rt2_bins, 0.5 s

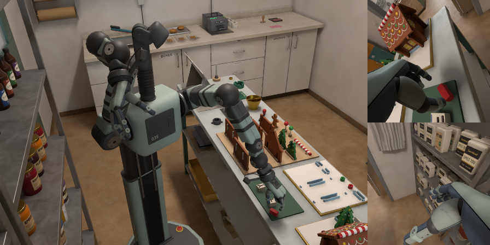R 482 -287 624, 60 29 -74, 26 -95 -16, 81, tips 13 -10 103, 18 89 104, 3 90 105, -11 90 102. L 573 221 49, 1 0 -100, -99 -10 -1, 28, tips 13 -12 104, 13 -67 105, 6 -37 62, -8 -34 56. Base. Camera 1103 -620 1048, -68 52 -53, 63 77 -6

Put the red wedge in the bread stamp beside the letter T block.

0 128 128 128 128 128 128 0 128 128 128 128 128 128 128 128 128 128 128 128 127 129 106 130 127 128 167 128 128 128 128 128 128 128 128 128 128 128 128 128 128 128
